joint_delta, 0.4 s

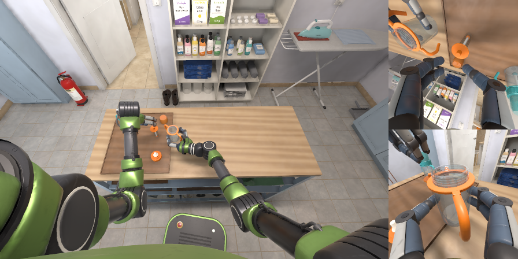R joints -29 14 56 92 -59 -11, 560 200 104, 66 73 -20, 74 -67 0, 51, tips 0 -34 145, 12 33 146, -12 34 146. L joints 15 7 106 -15 -90 -96, 567 326 169, 39 -32 -86, -2 93 -36, 34, tips 0 26 146, 12 -25 147, -12 -24 146. Torso joints 775. Base. Camera 102 12 907, 53 8 -84, 15 -99 0

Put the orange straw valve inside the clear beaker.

R522596270586494341485t500524494i500482496m500479495 L429520466364463576501i500500500m500500500 B500500500
